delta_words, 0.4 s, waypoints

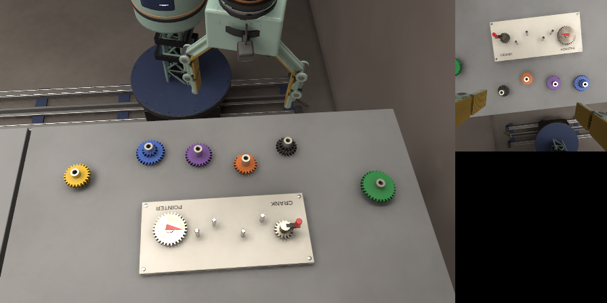R 32 644 498, 0 100 0, -98 0 18, 176. Base. Camera 900, 0 87 49, 100 -1 0

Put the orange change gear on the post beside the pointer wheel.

R right 0 open 1 B489541487
